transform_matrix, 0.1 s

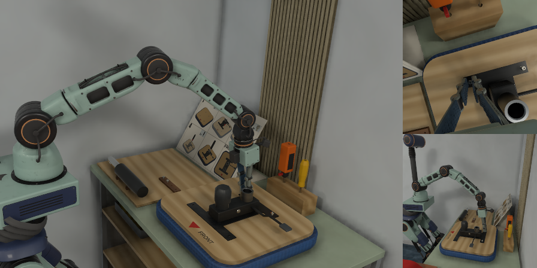R 666 -216 802, 16 -2 -99, -13 -99 0, 13. Base. Camera -390 -1142 1563, 62 69 -37, 76 -65 6
matrix: 0.978 -0.134 0.158 0.666 -0.132 -0.991 -0.025 -0.216 0.160 0.003 -0.987 0.802; gripper: 0.013
base: 0.000 0.000 0.000

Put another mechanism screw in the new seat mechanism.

matrix: 0.978 -0.134 0.158 0.666 -0.132 -0.991 -0.024 -0.216 0.160 0.002 -0.987 0.802; gripper: 0.020
